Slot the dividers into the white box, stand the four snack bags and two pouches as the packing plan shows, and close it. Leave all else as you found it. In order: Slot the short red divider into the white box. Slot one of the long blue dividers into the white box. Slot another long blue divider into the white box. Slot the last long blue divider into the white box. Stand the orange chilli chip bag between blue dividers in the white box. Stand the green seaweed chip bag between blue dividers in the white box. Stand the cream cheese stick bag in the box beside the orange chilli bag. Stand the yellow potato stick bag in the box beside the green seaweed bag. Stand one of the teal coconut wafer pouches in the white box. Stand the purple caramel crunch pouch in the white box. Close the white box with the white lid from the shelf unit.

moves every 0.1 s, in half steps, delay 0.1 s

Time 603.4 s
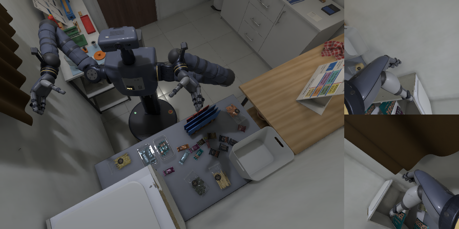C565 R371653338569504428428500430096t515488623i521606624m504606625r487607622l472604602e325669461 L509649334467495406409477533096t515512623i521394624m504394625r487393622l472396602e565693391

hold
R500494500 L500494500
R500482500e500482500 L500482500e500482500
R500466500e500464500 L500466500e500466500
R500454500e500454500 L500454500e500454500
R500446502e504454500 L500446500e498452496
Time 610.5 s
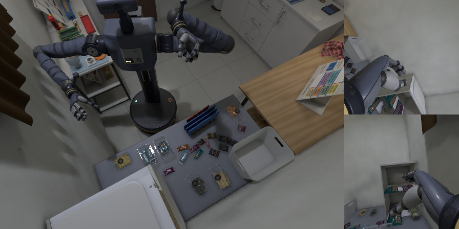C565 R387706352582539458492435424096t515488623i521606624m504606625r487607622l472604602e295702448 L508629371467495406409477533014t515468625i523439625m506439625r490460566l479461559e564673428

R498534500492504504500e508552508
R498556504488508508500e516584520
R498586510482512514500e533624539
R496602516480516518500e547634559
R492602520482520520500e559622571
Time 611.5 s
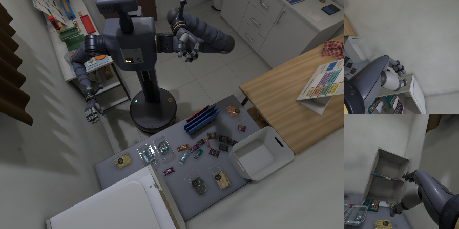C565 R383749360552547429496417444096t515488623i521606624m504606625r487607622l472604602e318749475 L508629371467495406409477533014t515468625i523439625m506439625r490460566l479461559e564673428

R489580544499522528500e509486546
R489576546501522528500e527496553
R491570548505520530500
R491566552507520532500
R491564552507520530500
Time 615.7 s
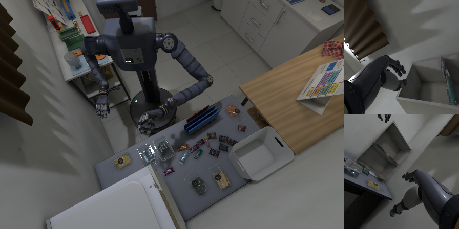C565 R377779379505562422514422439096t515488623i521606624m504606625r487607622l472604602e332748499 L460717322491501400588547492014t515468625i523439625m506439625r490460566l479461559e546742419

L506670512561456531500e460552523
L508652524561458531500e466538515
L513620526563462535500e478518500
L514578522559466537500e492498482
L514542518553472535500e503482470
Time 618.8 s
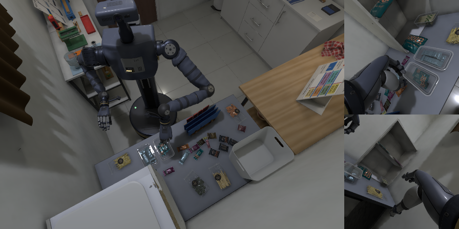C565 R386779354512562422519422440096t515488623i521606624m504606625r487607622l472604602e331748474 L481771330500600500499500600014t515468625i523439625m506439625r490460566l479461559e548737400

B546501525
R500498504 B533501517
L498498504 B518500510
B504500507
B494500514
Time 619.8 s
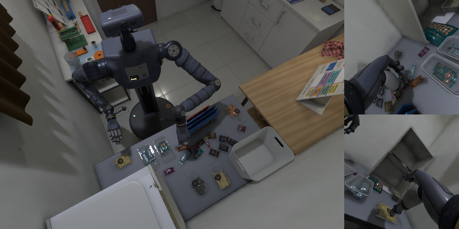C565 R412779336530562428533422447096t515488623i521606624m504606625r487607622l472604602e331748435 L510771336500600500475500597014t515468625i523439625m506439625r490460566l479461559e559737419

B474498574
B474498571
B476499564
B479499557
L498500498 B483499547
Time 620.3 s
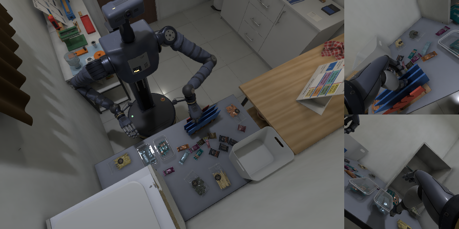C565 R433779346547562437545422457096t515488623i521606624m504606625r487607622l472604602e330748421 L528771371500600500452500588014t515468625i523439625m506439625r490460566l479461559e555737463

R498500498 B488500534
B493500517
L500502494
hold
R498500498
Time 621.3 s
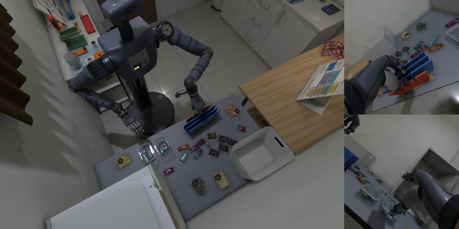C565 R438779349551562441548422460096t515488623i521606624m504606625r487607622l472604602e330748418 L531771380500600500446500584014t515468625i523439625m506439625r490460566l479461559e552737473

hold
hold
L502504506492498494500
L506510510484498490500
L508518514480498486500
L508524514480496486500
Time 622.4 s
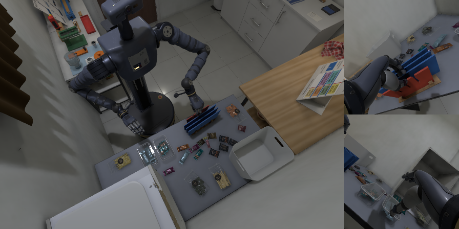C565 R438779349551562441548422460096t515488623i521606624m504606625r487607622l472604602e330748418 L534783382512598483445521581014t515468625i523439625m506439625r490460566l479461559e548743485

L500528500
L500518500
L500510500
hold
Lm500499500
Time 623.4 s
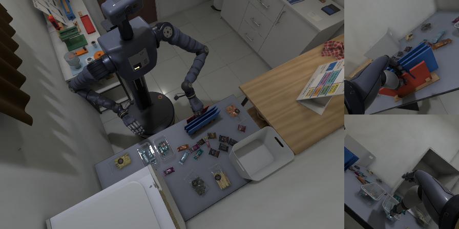C565 R438779349551562441548422460096t515488623i521606624m504606625r487607622l472604602e330748418 L534789382512598483445521581005t515463625i523442625m506443626r490460566l479461559e547745486

Li500505500
Lt500494498i500501499m500503498
Lt501486497i499502499m499506498r500499498l500500498
Lt502481495i499504498m499508497r500500497
Lt502482494i498507497m499509496r500500497l501500497
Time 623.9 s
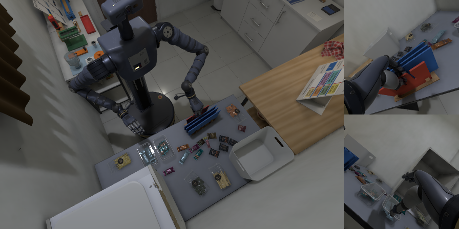C565 R438779349551562441548422460096t515488623i521606624m504606625r487607622l472604602e330748418 L534789382512598483445521581003t515462624i524444625m506445625r490460566l479461559e547745485

Li498508497r500500497
Lm500510495r500500497l501499497
Lr500500497
Lm499510495r500500497l500500498
Lr500499497l500500498
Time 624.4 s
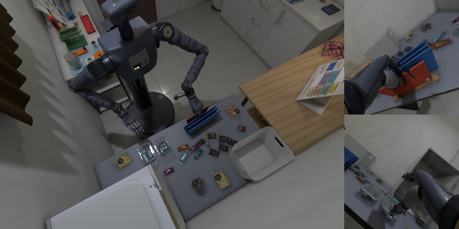C565 R438779349551562441548422460096t515488623i521606624m504606625r487607622l472604602e330748418 L534789382512598483445521581001t515460625i523444625m507444626r490460560l479460554e547745485

L500498500502500502500
L500492498508498506500
L502484496516498512500r500499498l500499498e515482474
L504472496522500514500
L504458496522500514500
L500432498514500510500r499499499l500499499
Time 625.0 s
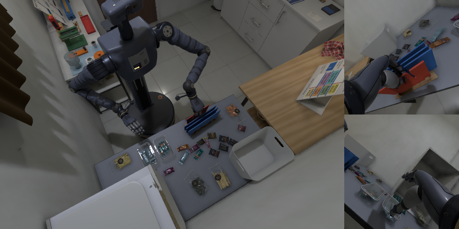C565 R438779349551562441548422460096t515488623i521606624m504606625r487607622l472604602e330748418 L534786382505600493444508582001t515460625i523444625m506445626r490459557l478459552e549742481

L500408500506500506500
L500396500
L500394500e521458472
L500396498502502500500e521454470
L502398498
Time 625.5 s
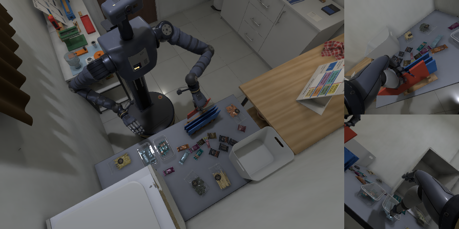C565 R438779349551562441548422460096t515488623i521606624m504606625r487607622l472604602e330748418 L534759382500600499444500583001t515461625i523444625m506445625r490458556l478458551e556730472

L504410498500506500500
L508426498500512500500
L514444498500518500500
L520462496500522500500t501484494r500499500
L526480493500528500500
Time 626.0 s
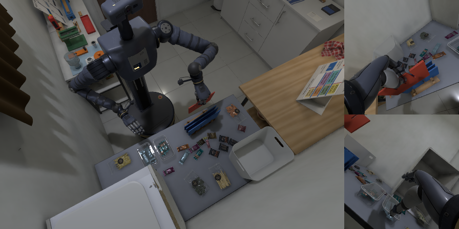C565 R438779349551562441548422460096t515488623i521606624m504606625r487607622l472604602e330748418 L535740381500600500451500587001t515461625i523444625m506445625r490458556l478458551e558723469

L528492493500534500500
L528498493500536500500
L528500493500536500500
L528500493500538500500
L530500493500538500500
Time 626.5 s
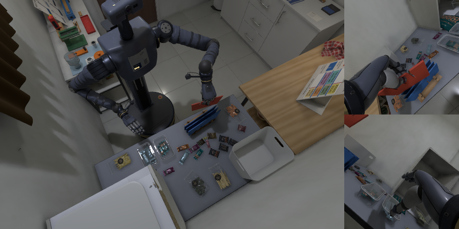C565 R438779349551562441548422460096t515488623i521606624m504606625r487607622l472604602e330748418 L543737379500600500483500599001t515461625i523444625m506445625r490457556l478458551e560720475

L530500491498536500500
L528500491498536500500
L528500493500536500500
L528498493500536500500
L528500493500536500500
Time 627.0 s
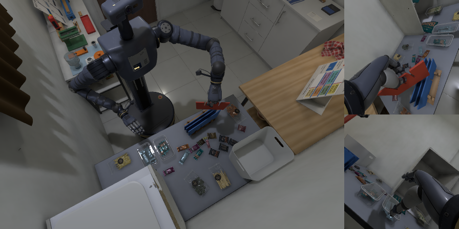C565 R438779349551562441548422460096t515488623i521606624m504606625r487607622l472604602e330748418 L550738378500600500514500599001t515461625i523444625m506445625r490457556l478458551e560720474

L528500493500538500500
L528500493500538500500t500484494i499507497
L530500491500536500500
L530500491500536500500
L528500493500536498500
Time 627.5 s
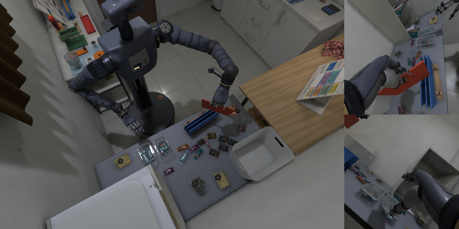C565 R438779349551562441548422460096t515488623i521606624m504606625r487607622l472604602e330748418 L558737376499600500546500589001t515461625i523445625m506445625r490457556l478458551e560719468

L528500493500536498500
L528500493500538500500
L530500491500538500500
L528500491500536498500
L528500493500536498500
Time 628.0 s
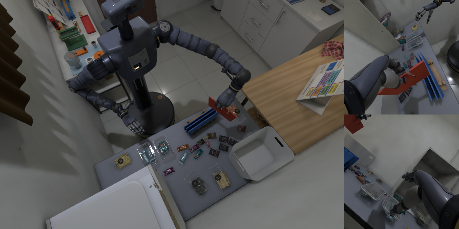C565 R438779349551562441548422460096t515488623i521606624m504606625r487607622l472604602e330748418 L566738374499600500574501568001t515461625i523445625m506445625r490457556l478458551e558715456

L526498493500536500500
L520498496500526500500
L512498498500516498500
hold
hold
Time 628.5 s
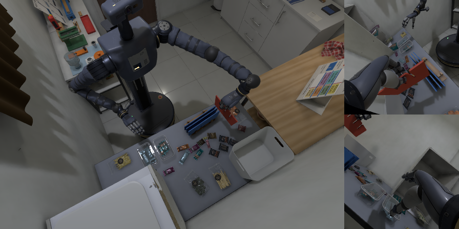C565 R438779349551562441548422460096t515488623i521606624m504606625r487607622l472604602e330748418 L571738372500600500589501546001t515461625i523445625m506445625r490457556l478458551e555708444

hold
hold
B503500500
B510500500
B522500500
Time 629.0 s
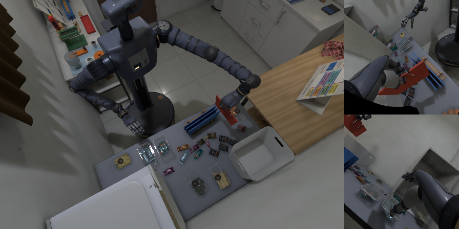C565 R438779349551562441548422460096t515488623i521606624m504606625r487607622l472604602e330748417 L572737372500600500589500546001t515461625i523445625m506445625r490457556l478458551e555707444

B533500499
B544500498
B552500498
B559500499
B564500499
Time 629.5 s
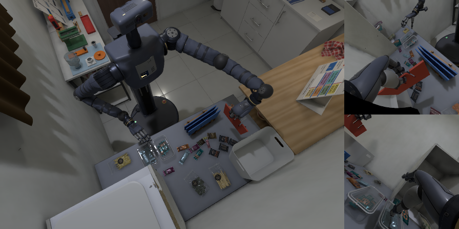C565 R454779329551562441548422460096t515488623i521606624m504606625r487607622l472604602e346748397 L588737352500600500589500546001t515461625i523445625m506445625r490457556l478458551e571708424

B567500499
B567500500
B565500500
B561500500
B555500500
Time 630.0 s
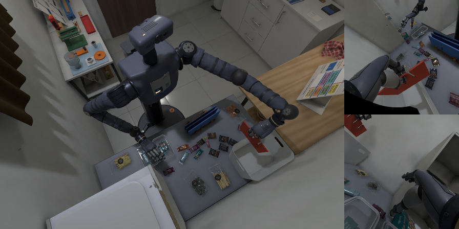C565 R474779304551562441548422460096t515488623i521606624m504606625r487607622l472604602e364748375 L608738327500600500589500546001t515461625i523445625m506445625r490457556l478458551e589707402

B548500500
B539500500
B528500500
B516500500
hold
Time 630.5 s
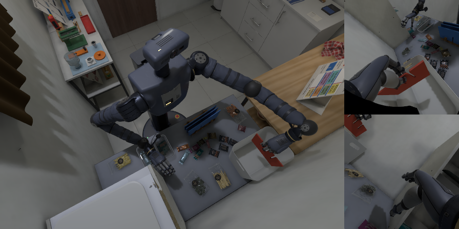C565 R487779287551562441548422460096t515488623i521606624m504606625r487607622l472604602e378748356 L621738310500600500589500546001t515461625i523445625m506445625r490457556l478458551e603707383

hold
hold
L500500500
hold
hold
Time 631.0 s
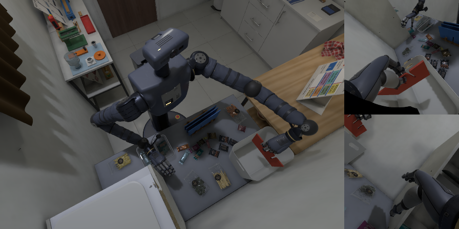C565 R487779287551562441548422460096t515488623i521606624m504606625r487607622l472604602e379748355 L621737310500600500589500546001t515461625i523445625m506445625r490457556l478458551e604707382

hold
hold
hold
Lt499484494
L500512500
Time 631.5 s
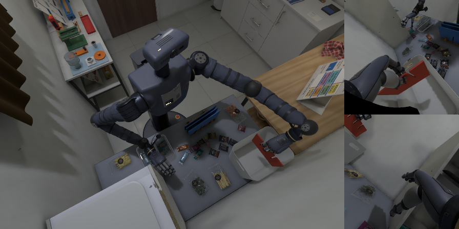C565 R487779287551562441548422460096t515488623i521606624m504606625r487607622l472604602e379748355 L621737310500600500589500546001t515461625i523445625m506445625r490457556l478458551e604707382

L500538504496502502500
L502564508494504506500
L502584508494504506500
L502594504496502504500
L500596504498502502500
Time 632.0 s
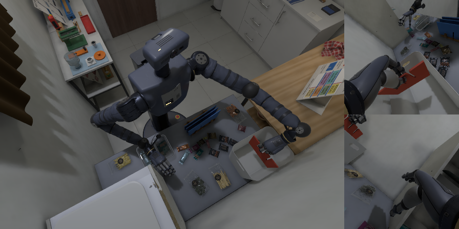C565 R487779287551562441548422460096t515488623i521606624m504606625r487607622l472604602e379748355 L621752311497600496590505543001t514461625i523445625m506445625r490457556l478458551e604714384

L500594502
L500594500
L500590500
L500582500
L500570500
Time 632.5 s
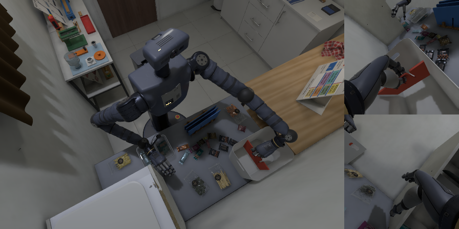C565 R487779287551562441548422460096t515488623i521606624m504606625r487607622l472604602e379748355 L621777311496600496590506543001t514461625i523445625m506445625r490457556l478458551e600723382

L500554500
L500538500
L500524500
L500514500
L500506500
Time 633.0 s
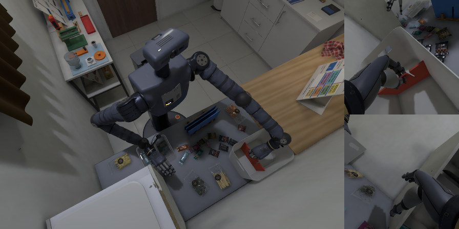C565 R487779287551562441548422460096t515488623i521606624m504606625r487607622l472604602e379748355 L621789311496600496590506543001t514461625i523445625m506445625r490457556l478458551e595726376

L500502500t500490497i500504499m500506497
Lt500498500i500501500m500501500
Lt500501500i500499500m500499500
Lt500502500i500497500m500497500
Lt500503499i500496499m500496499
Lt500507499i500494500m500494500r500501501l500501501
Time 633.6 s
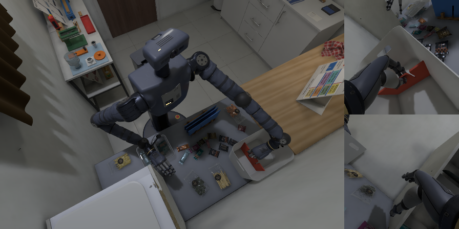C565 R487779287551562441548422460096t515488623i521606624m504606625r487607622l472604602e379748355 L621790311496600496590505543005t515463625i523443625m506444626r490457556l478458551e595726376

Lt500509499i500492500m500492500r500503503
Lt500507500i500495501r500502506l501502505
Lt500503500l501501504
Lr500500503l501502504
Lr500500502l500501504
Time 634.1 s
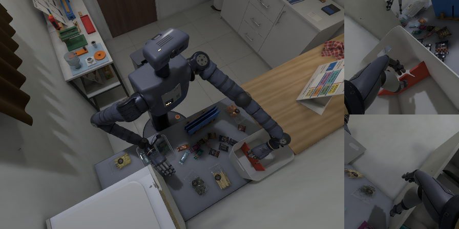C565 R487779287551562441548422460096t515488623i521606624m504606625r487607622l472604602e379748355 L621790311496600496590505543022t515472624i523435626m506435625r490460562l479460555e595726376

Lr500500502l500500504
Lr500500502
Lr500500502
Lr500500502
L500488500t500499500m500501500
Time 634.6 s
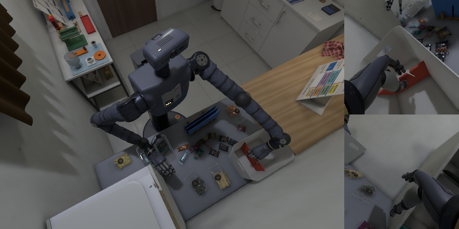C565 R487779287551562441548422460096t515488623i521606624m504606625r487607622l472604602e379748355 L621790311496600496590505543022t515472624i523435626m506435625r490460565l478461559e595726376

L500458500
L500428500t501498500i500502500e525488534
L500404500t501494499i500504499m500503499r500500499l501500499e529476533
L498396502t500499500i500501500m500501500r500500501l501500500e527470527
L498398502500496502500t500495499i500503499m500503499r500500499l500500499
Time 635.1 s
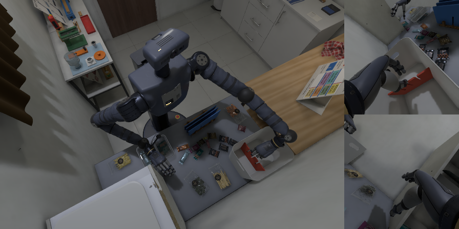C565 R487779287551562441548422460096t515488623i521606624m504606625r487607622l472604602e379748355 L621770311497600496590505543015t515468624i523438625m506437625r490460565l479461559e601722384

L496412500500492502500t500501500i500499500m500499500r500500501l500500501
L490434502500486502500t500496499i500503499m500502499r500500499l500500499
L486454502500478500500t501492498i499504499m500504499r500500497l500500498
L482476504502470500500t501488496i499506498m500506498l501500497
L480492504502466502500t500504501i500498501m500499501r500500502l500500501
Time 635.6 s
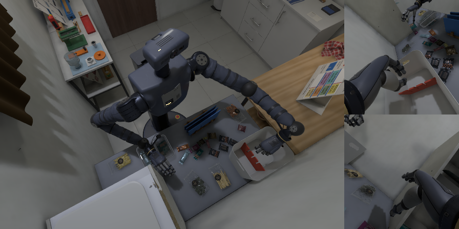C565 R487779287551562441548422460096t515488623i521606624m504606625r487607622l472604602e379748355 L618754312497600496582505557003t516460622i523442624m506441624r490460563l479460557e605721392

L478500504500462502500r500500502
L476502504500462500500r500500502
L476504506502462500500r500500501
L476504506502462502500
L476504504500462502500
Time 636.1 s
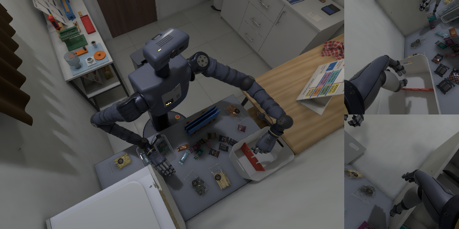C565 R487779287551562441548422460096t515488623i521606624m504606625r487607622l472604602e379748355 L613755313498600496560504580015t515468624i523438625m506438625r490460566l478461559e606725403

L476502504500462500500
L476502504502460500500
L476502504502460500500e503498534
L476504504502462500500
L476504506502462502500
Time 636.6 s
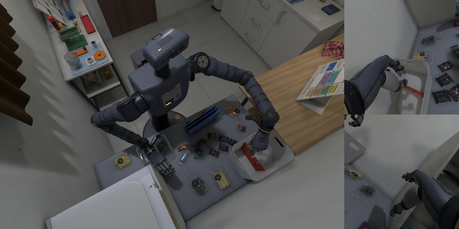C565 R487779287551562441548422460096t515488623i521606624m504606625r487607622l472604602e379748355 L606755314500600497527503596015t515468624i523438625m506438625r490460566l478460559e606728413

L476504504500462502500
L478502504500462500500
L476504504502462500500
L476502504502462500500
L476502504502462500500
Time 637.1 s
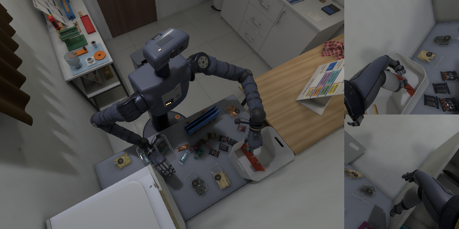C565 R487779287551562441548422460096t515488623i521606624m504606625r487607622l472604602e379748355 L599756316500600498489502599015t515468624i523438625m506438625r490460566l478460559e606729418

L476502504502460500500
L476504504502460502500
L476504504502462500500
L476502504502462500500
L480502504502466500500
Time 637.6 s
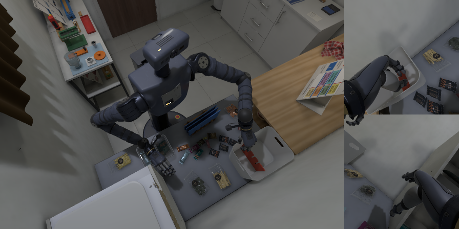C565 R487779287551562441548422460096t515488623i521606624m504606625r487607622l472604602e379748355 L593757317500600499454501589015t515468624i523438625m506438625r490460566l478460559e604733414

L486502502502476500500
L492502500502486500500
L496500500
hold
hold
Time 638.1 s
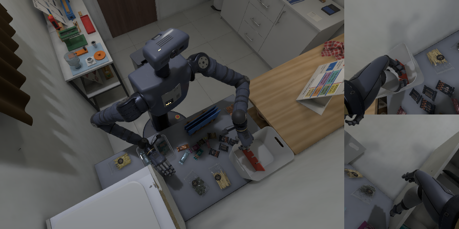C565 R487779287551562441548422460096t515488623i521606624m504606625r487607622l472604602e379748355 L591757318500600500444500583015t515468624i523438625m506438625r490460566l478460559e602735411

hold
B496500500
B486500500
B474500500
B463500500
B454500501
